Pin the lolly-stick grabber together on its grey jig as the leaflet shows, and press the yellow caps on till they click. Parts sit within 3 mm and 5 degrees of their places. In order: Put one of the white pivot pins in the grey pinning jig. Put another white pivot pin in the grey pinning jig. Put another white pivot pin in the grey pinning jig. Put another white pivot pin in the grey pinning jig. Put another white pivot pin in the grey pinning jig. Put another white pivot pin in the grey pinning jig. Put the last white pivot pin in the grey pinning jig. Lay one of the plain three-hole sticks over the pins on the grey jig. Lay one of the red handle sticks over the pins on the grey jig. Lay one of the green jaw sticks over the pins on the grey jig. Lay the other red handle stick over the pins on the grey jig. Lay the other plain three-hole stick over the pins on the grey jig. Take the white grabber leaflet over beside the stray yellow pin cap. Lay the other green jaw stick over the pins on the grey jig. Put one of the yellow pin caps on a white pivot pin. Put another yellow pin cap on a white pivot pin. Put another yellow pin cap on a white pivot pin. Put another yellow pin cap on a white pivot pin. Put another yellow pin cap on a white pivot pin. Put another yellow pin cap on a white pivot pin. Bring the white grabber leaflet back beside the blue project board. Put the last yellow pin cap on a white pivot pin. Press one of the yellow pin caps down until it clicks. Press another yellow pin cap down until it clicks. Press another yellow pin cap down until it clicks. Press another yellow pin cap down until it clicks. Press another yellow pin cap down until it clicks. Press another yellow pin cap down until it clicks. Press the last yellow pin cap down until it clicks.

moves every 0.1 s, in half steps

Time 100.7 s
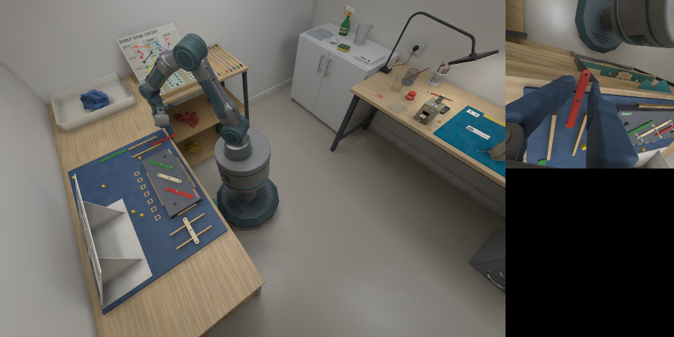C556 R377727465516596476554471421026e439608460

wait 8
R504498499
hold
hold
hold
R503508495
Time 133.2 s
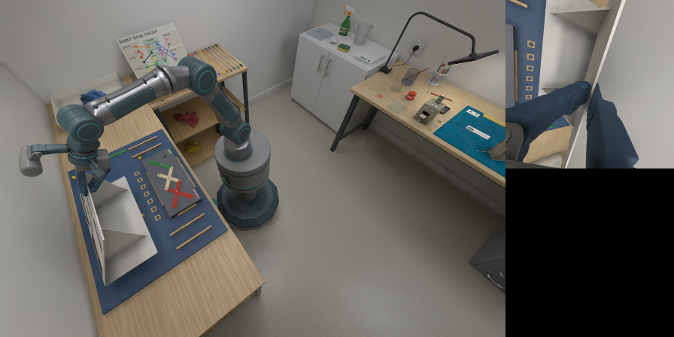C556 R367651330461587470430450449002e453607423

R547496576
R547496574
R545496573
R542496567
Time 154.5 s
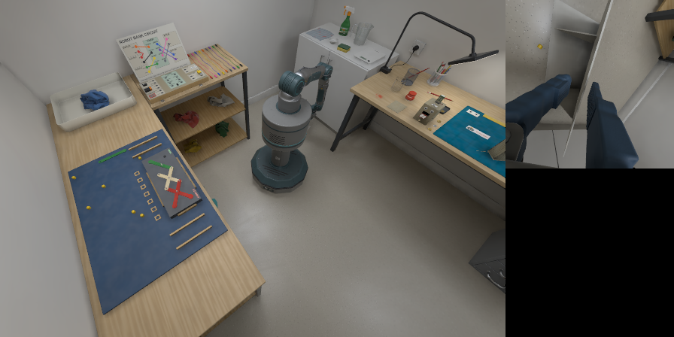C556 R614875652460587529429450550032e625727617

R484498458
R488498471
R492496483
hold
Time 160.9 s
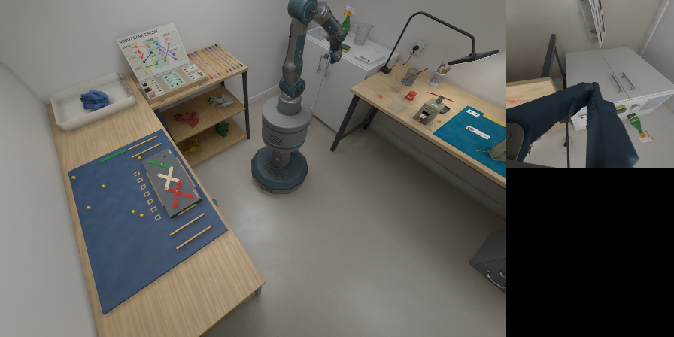C556 R638709612523588541469467589000e557601541

B489494452
B488493447
B487493442
B485492436
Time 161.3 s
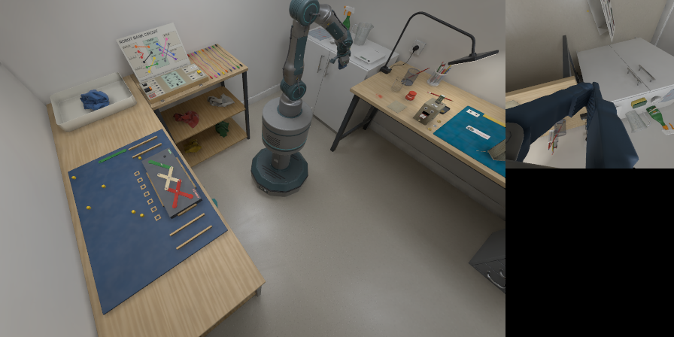C556 R648709593529588537482467593000e557601535

B484492431
B483491427
B482490423
B481490420
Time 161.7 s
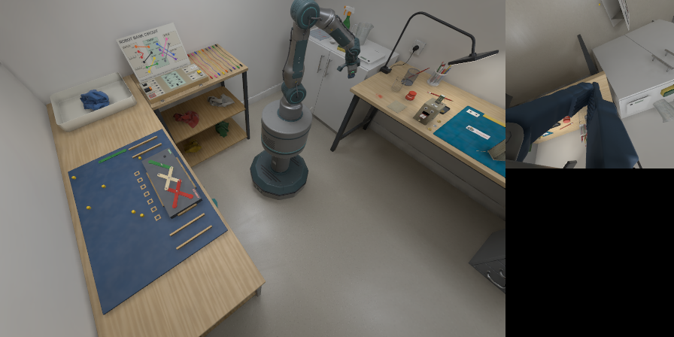C556 R657709569535588532499467594000e557601526

B481490417
B480490414
B479489412
B479489411
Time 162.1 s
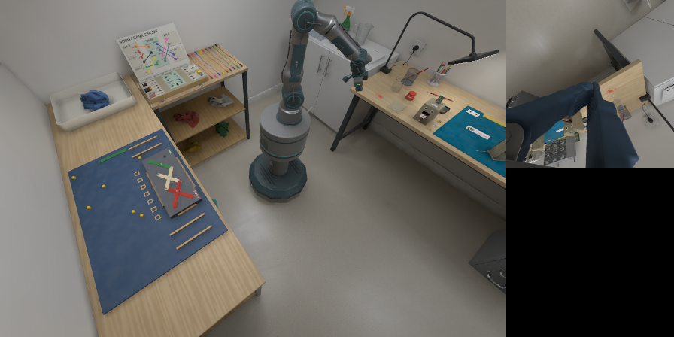C556 R661709535541588522521467592000e554601517

B479489410
B479489409
B479489409
B479489410
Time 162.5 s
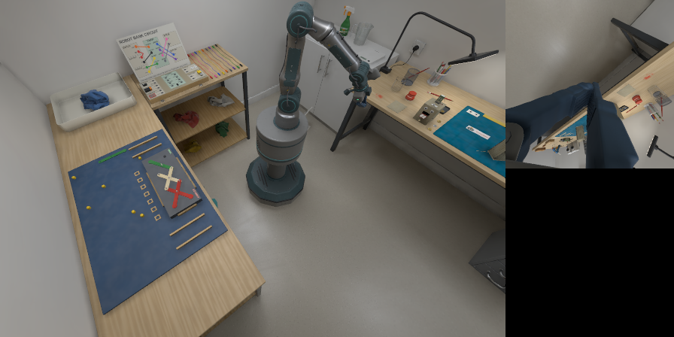C556 R657709498546588511544467584000e549601508

B479490411
B479490412
B480490414
B480490416
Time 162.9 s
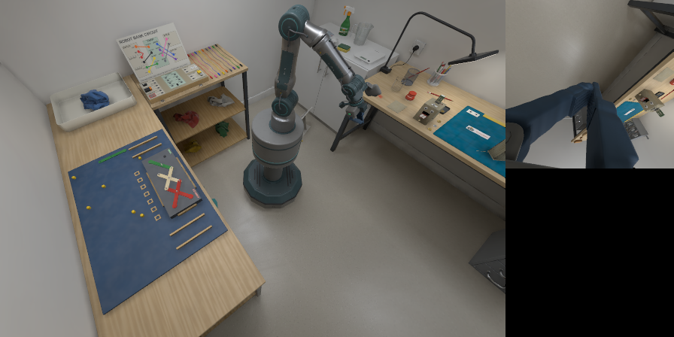C556 R641709460547588498565467568000e541601501

B481490419
B482490423
B483491427
B484492431
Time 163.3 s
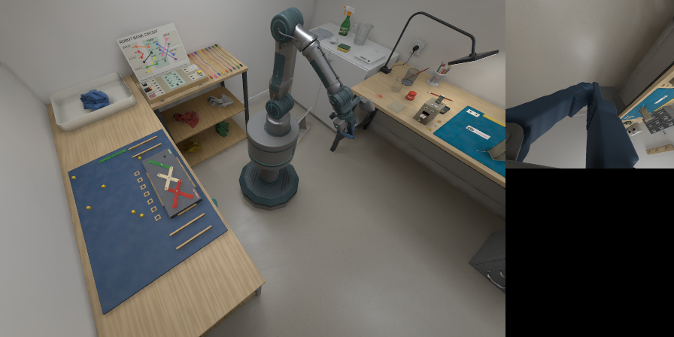C556 R622709435545588488579467552000e534601496

B485492436
B487492441
B488493447
B489494452
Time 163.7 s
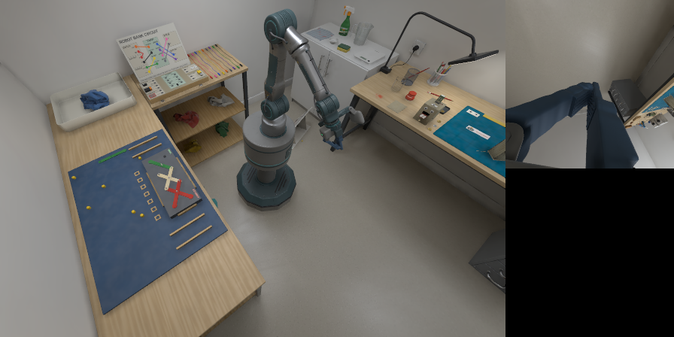C556 R604709418543588480586467538000e527601493

B490495458
B492495464
B493496471
B495497477
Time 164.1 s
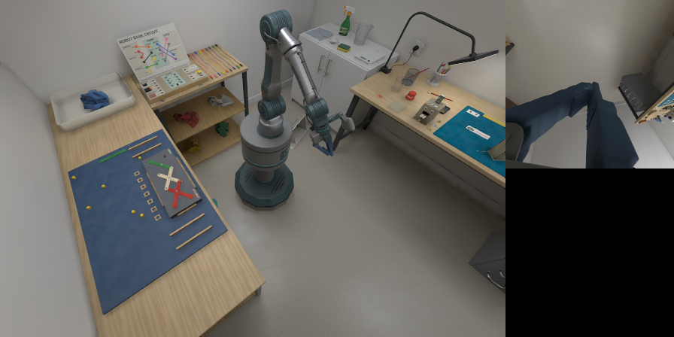C556 R591709409540588476590467528000e523601493

B496498483
B498499490
hold
B501499496
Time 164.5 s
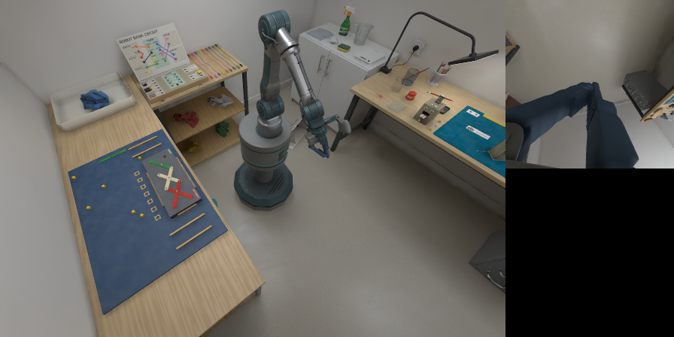C556 R587709407539588474591467525000e521601493

B502498491
B503497484
B504497477
B506496471
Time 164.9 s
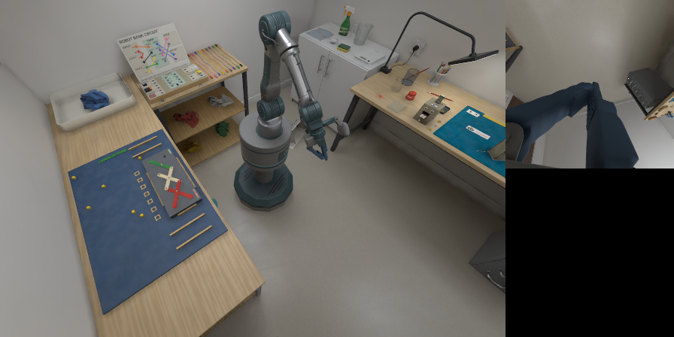C556 R585709404539588473592467523000e522601491

B507495465
B508494459
B508493454
B510492449
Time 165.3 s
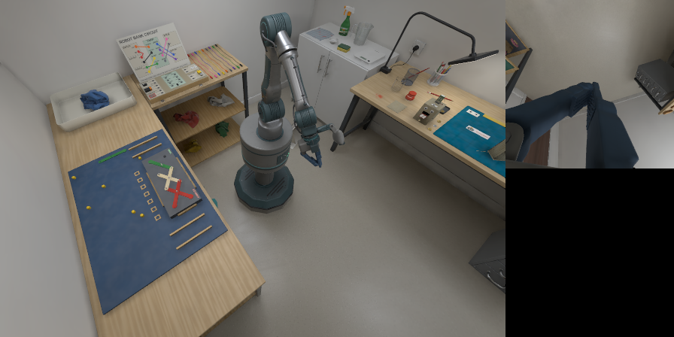C556 R574709392535588468594467511000e522601487

B511491443
B512490438
B512489434
B513489430
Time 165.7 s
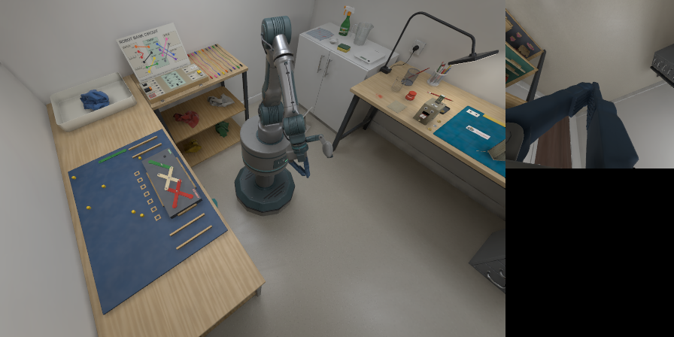C556 R557709378529588463594467495000e522601480

B513488426
B514488422
B515487419
B516487416
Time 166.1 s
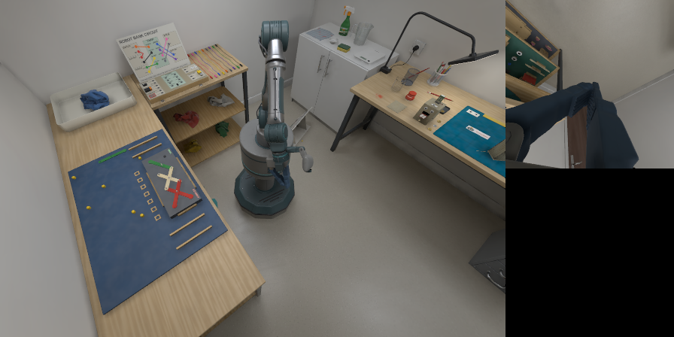C556 R533709364520588458591467475000e520601471

B516486414
B516485412
B516485411
B516485409
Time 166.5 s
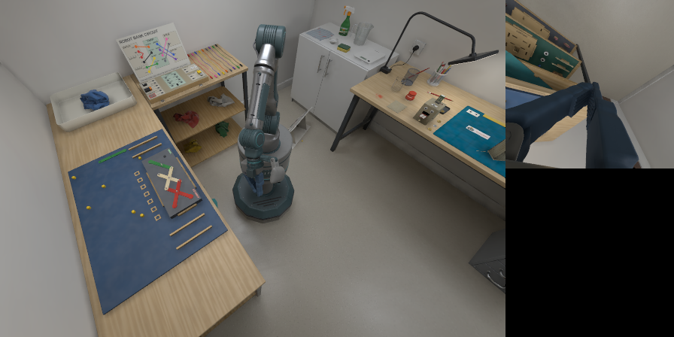C556 R501709355509588454582467453000e516601462

B517485408
B517485408
B517486409
B516486410
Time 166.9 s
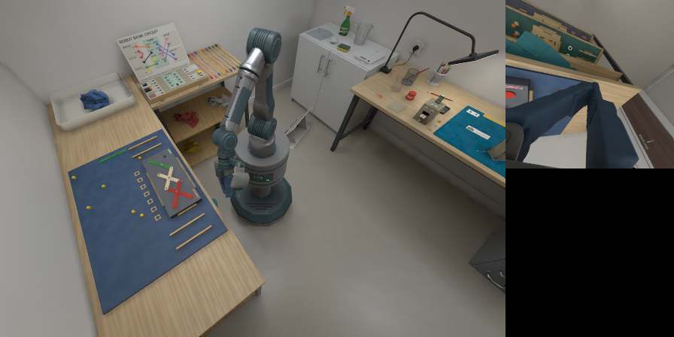C556 R468709355497588453567467434000e510601455

B516485411
B516485412
B516486414
B515487416
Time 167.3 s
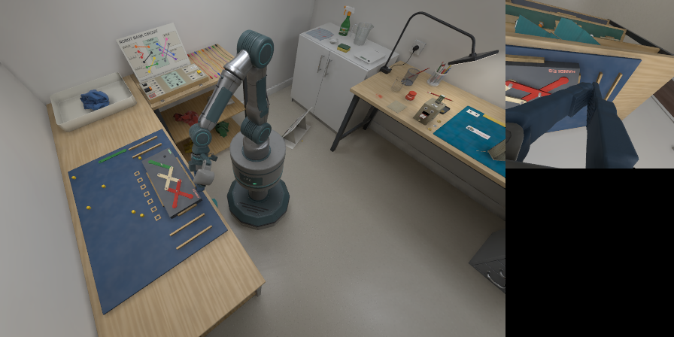C556 R436709363486588455548467419000e501601449

B515487419
B514487422
B514488426
B513489430
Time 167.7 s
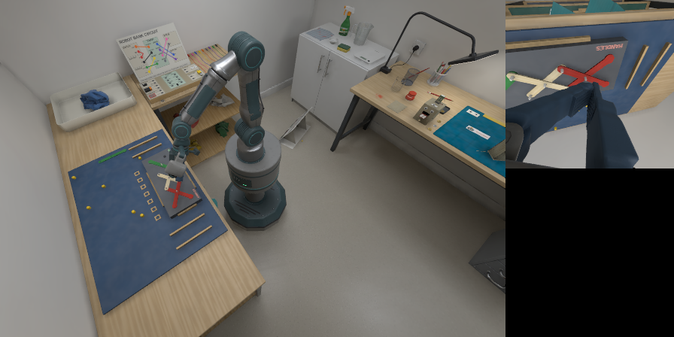C556 R410709376476588459529467410000e493601446

B512490434
B511490439
B511491443
B510492448
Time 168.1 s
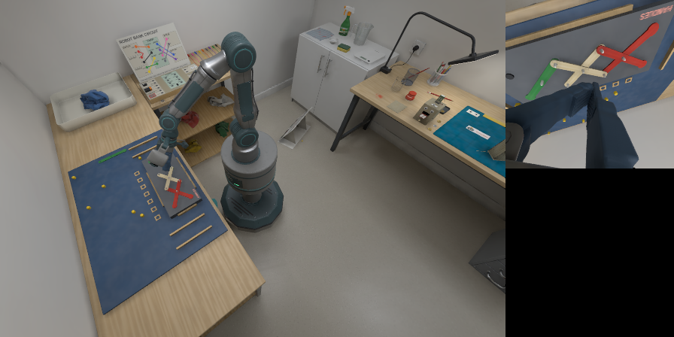C556 R393709391469588464513467407000e486601444

B508493454
B507494460
B507495466
B506496471
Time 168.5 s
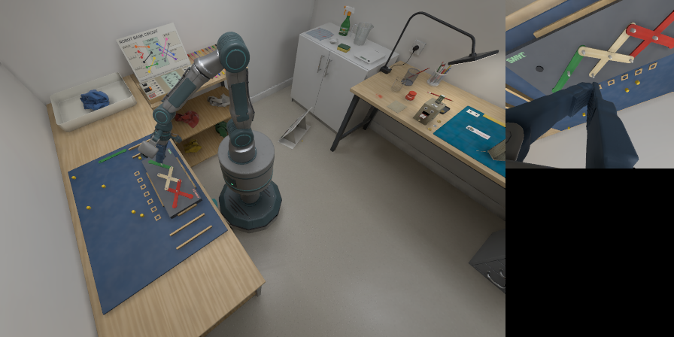C556 R382709402465588468502467406000e482601444

B504496477
B503497484
B502498490
hold
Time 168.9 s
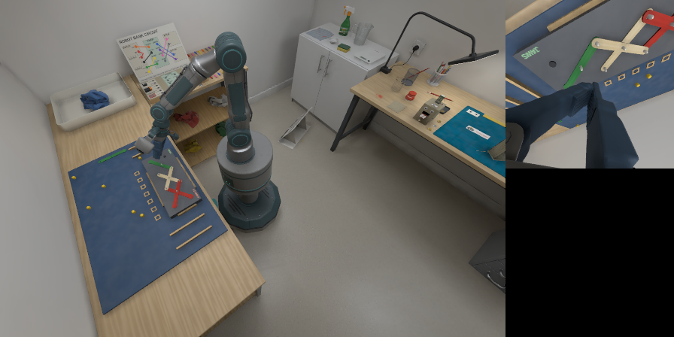C556 R378709408464588470497467406000e480601444

hold
hold
R490500503
R477502507
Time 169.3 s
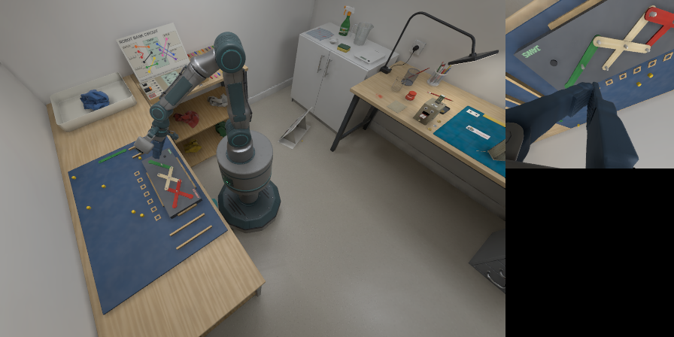C556 R377709408463588470497467406000e479601444

R452506515
R430510520500502500500
R411514527
R403514528500502500500
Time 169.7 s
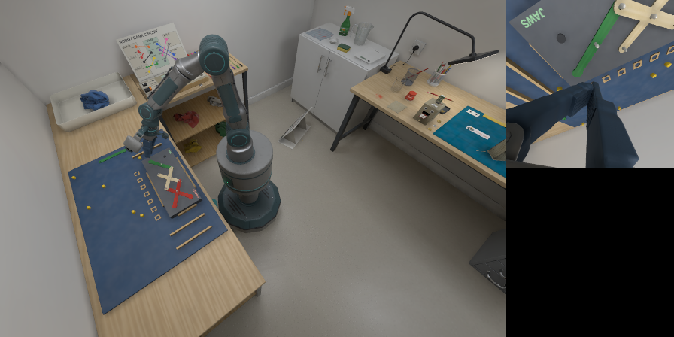C556 R361712412464588470496467406000e465602442

R401514530500502502500
R399514530500504502500
R399514530
R399514528
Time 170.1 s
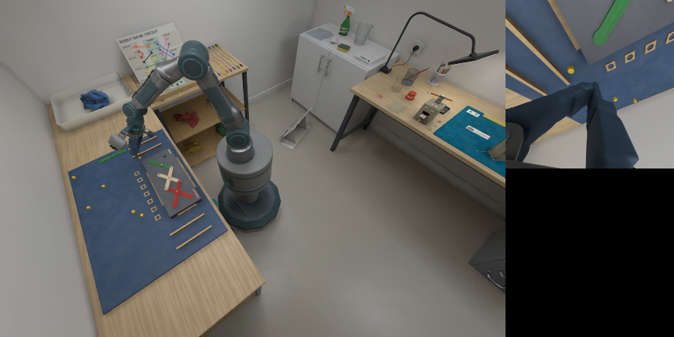C556 R340716418464589471494467406000e446606442

R399514528500502502500
R401514526500504502500
R399514528
R401514528
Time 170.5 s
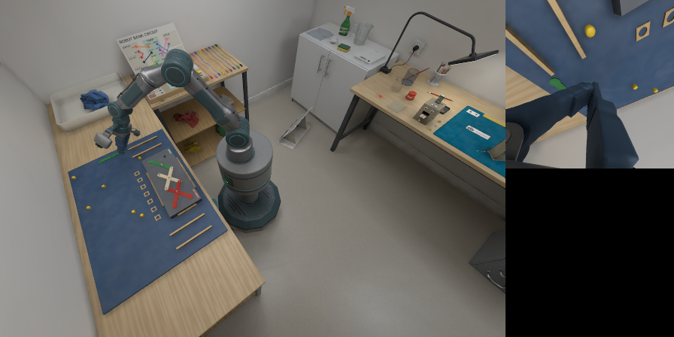C556 R319719424464589472493467406000e428614444

R403514528500502502500
R407512525500504502500
R418512522
R430512518
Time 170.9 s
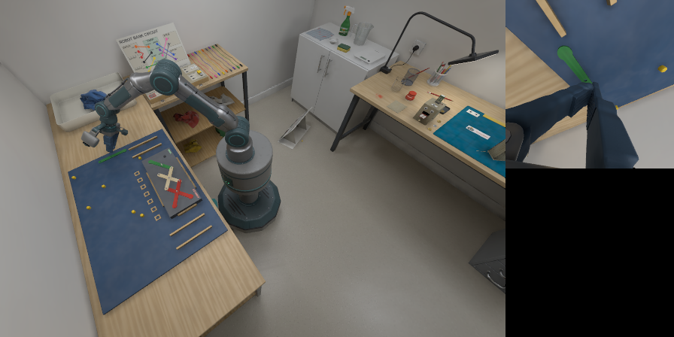C556 R302722429463589472491467406000e413625446

R446512516
R459510512
R477510507
R490508503500502502500
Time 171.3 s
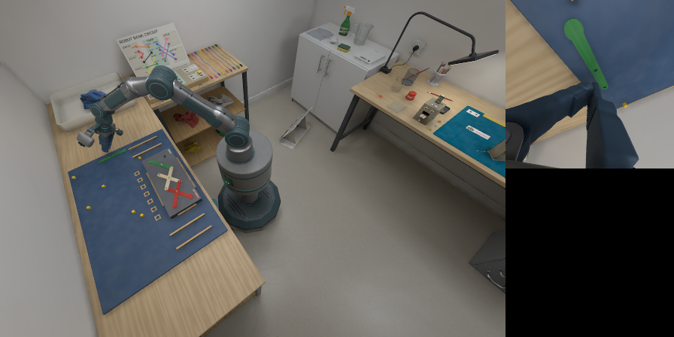C556 R293726432463589472491467406000e405632447

R498504500
hold
hold
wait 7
R504494501
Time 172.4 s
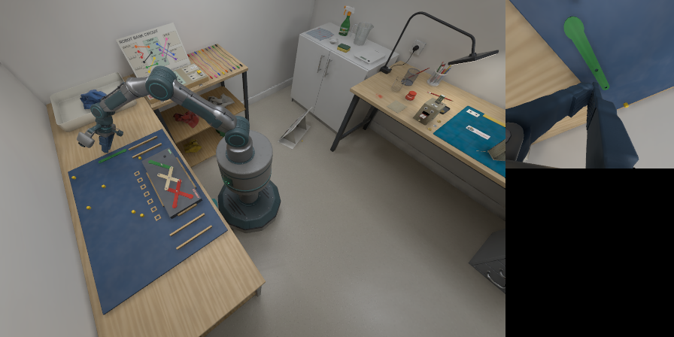C556 R293726432462588473491467406000e405632447

hold
hold
R502498500
hold
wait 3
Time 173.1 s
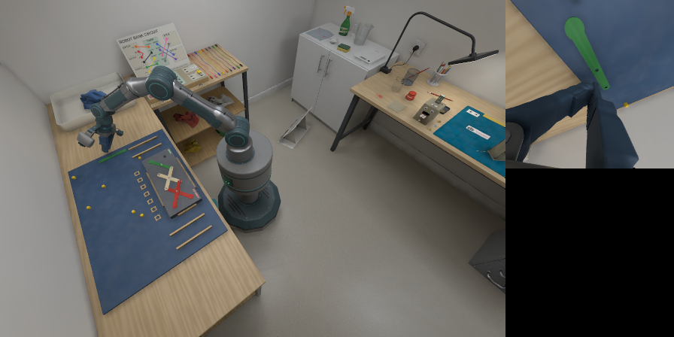C556 R293726432462588473491467406000e405632447

R505504493
R508512487
R510518482
R510520486
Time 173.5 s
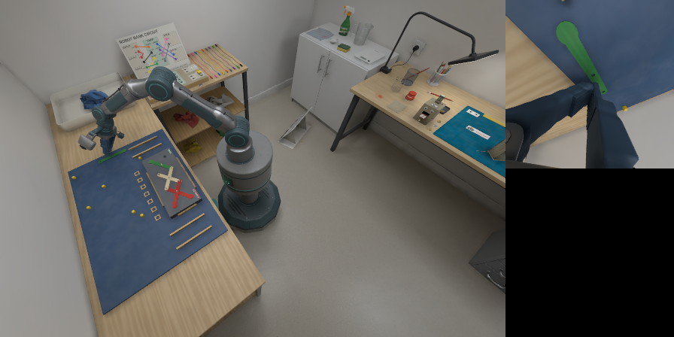C556 R294729429462588473491467406000e405632446

R507520493
R506516497
R502510498
R502504498
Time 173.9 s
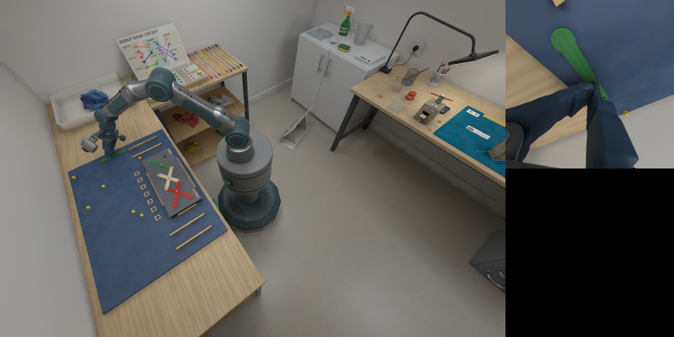C556 R294733429462588473491467406000e404633446

R502502500
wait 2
R507502505
R510500513
R517500524
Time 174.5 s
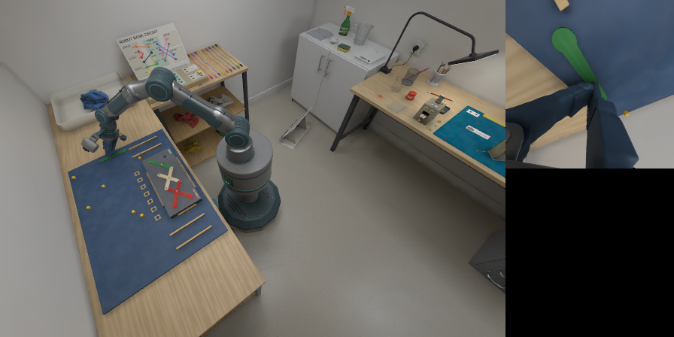C556 R295733430462588473491467406000e404633446

R525498533
R531498536
R535498533
R537498531
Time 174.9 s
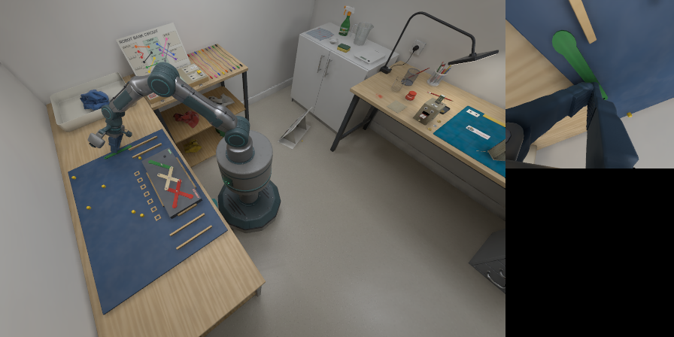C556 R301733437462588472491467406000e408629449

R540498529
R540498529
R542498528
R536498527
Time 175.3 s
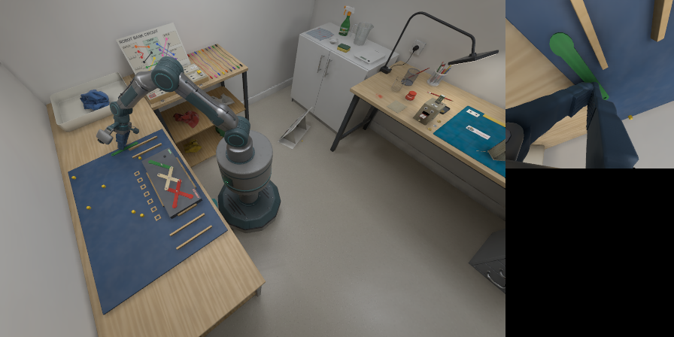C556 R308732443462588472491467406000e413625452

R531498522
R522498515
R515498508
R508498503
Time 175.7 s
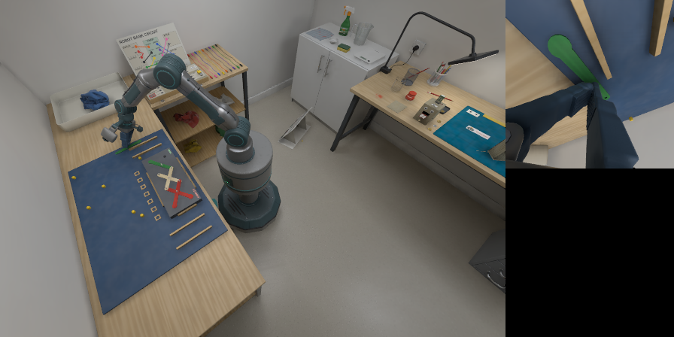C556 R312732445462588472491467406000e416623453

hold
hold
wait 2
R509498505
R515498508
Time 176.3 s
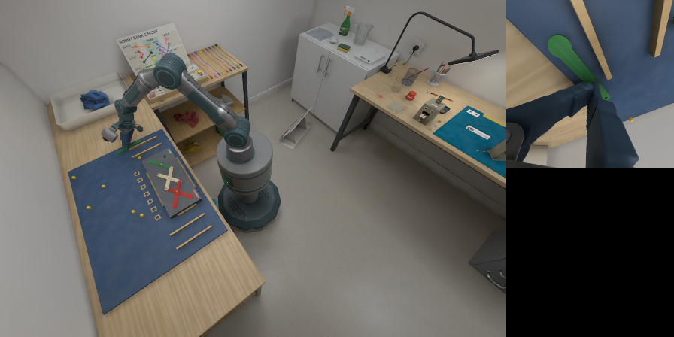C556 R313733446462588473491467406000e416623453

R527498516
R534498524
R540498529
R544498528
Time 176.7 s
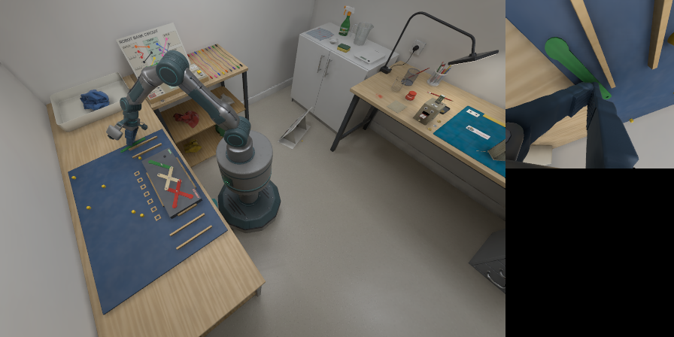C556 R317732449462588473491467406000e420620455

R544498528
R545498530
R545498530
R545498530
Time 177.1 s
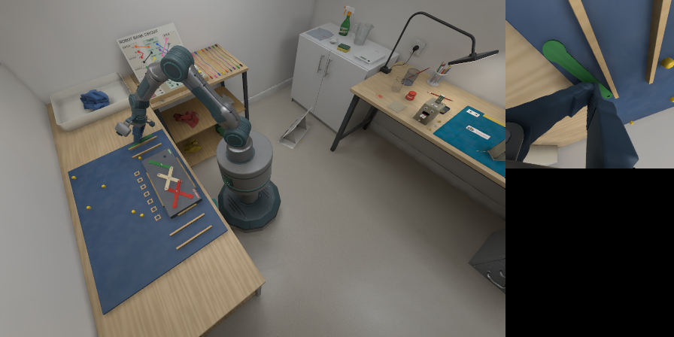C556 R327732456462588472491467406000e425617457

R544498528
R544498528
R544498528
R545498530
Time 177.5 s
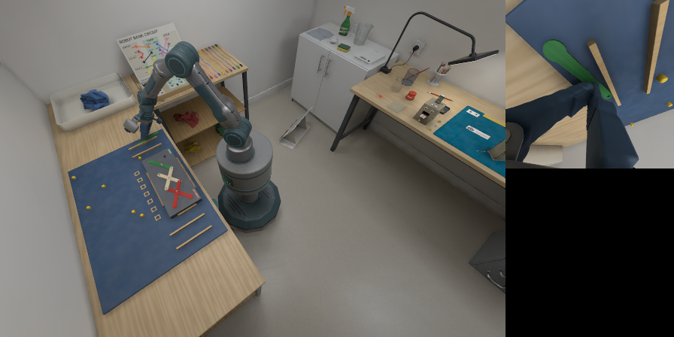C556 R336732462462588472491467406000e430614459

R545498530
R545498530
R544498528
R542498526
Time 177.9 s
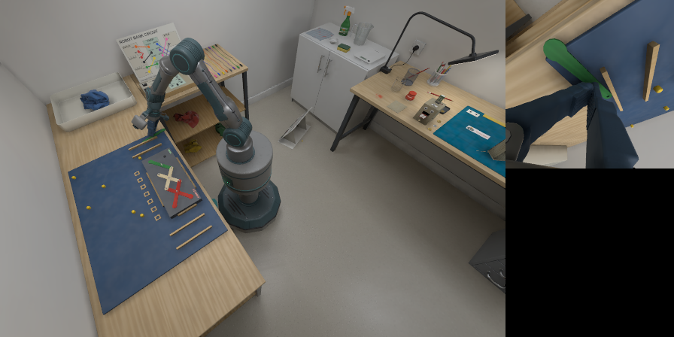C556 R344732468462588472491467406000e436612461

R538498525
R531498520
R522498515
R515498508
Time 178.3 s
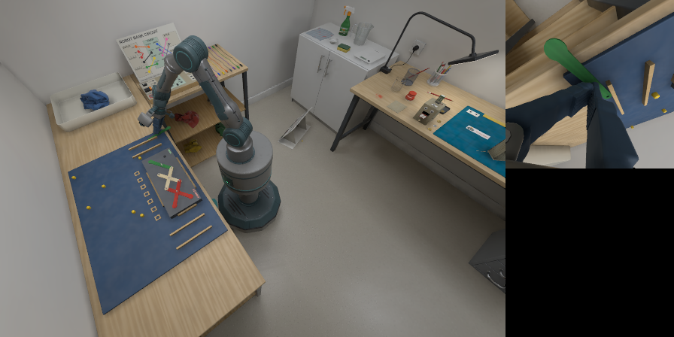C556 R350732471462588472491467406000e439610462

R508498503
hold
hold
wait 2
R502486500
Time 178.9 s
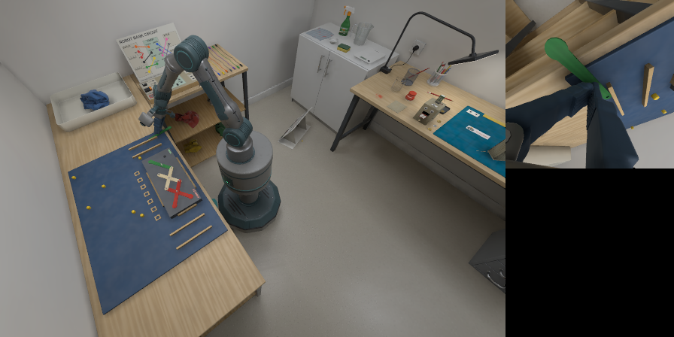C556 R351732472462588472491467406000e439610462

R504474501500500500526
R514462510494500501500
R525460517486502500500
R531468520467506499500
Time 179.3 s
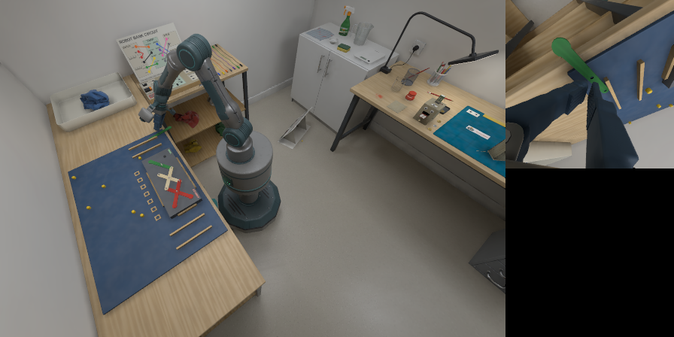C556 R353726474462587469490463408017e443609462

R531480516449510499500
R531488520438512503500
R534488524436514507500
R538490527437516511500
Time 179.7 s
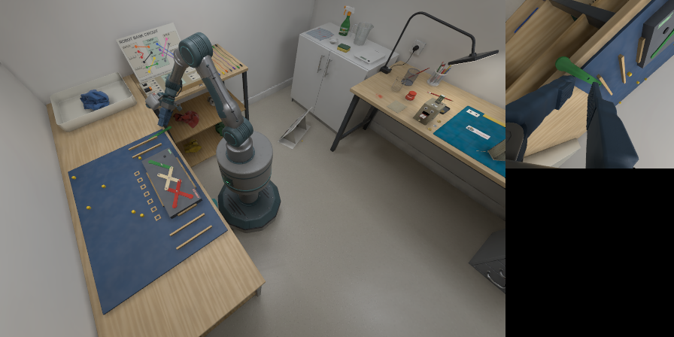C556 R360723478457569442485430430026e441612474

R538490529437518515500
R538492529438520517500
R536494529438520521500
R530498526441522522500
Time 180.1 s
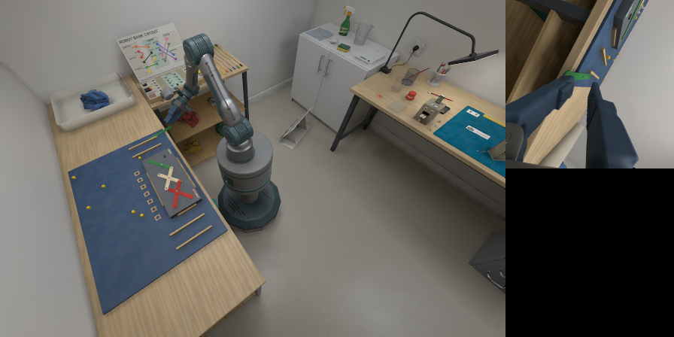C556 R366722483443538427486408463026e439621492

R526504525445522524500
R525514519458518520500
R523526519474512514500
R518534512487506506500
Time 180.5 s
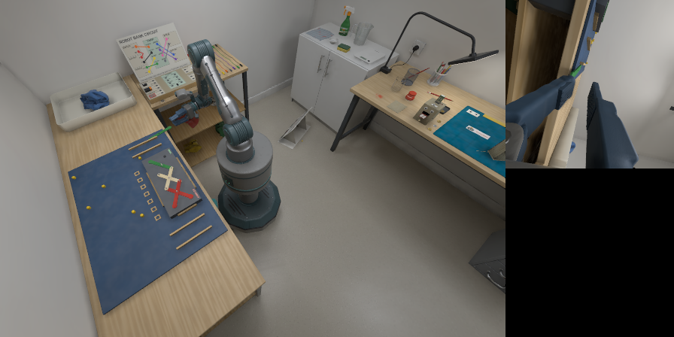C556 R371723489430504429499400496026e437634507

R511536507
R506528501
R502518500
hold
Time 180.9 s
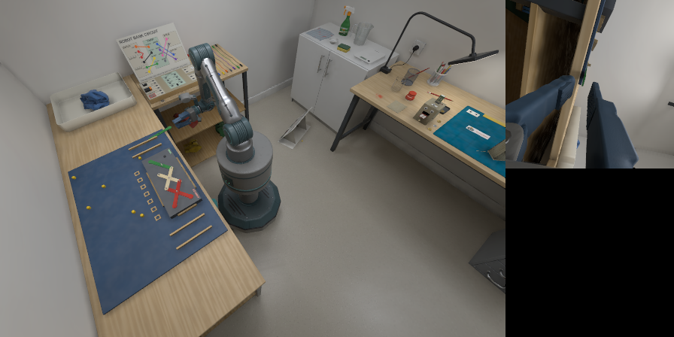C556 R373730490429500430500400500026e435640512

hold
hold
hold
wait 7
R502500498
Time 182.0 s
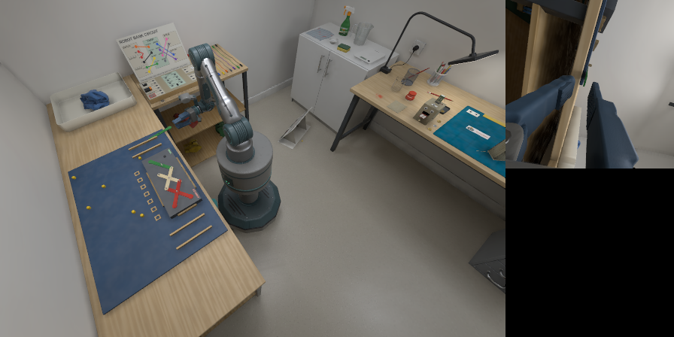C556 R373731490429500430500400500026e435640512

hold
hold
hold
R495498493
R488498486
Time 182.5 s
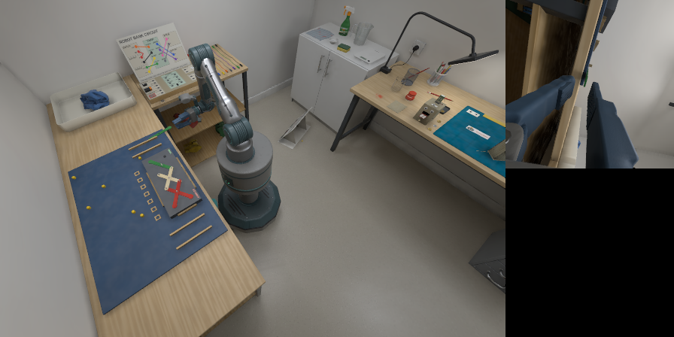C556 R373731490429500430500400500026e435641512

R481500478
R476500475
R479500477
R483498480500500500489
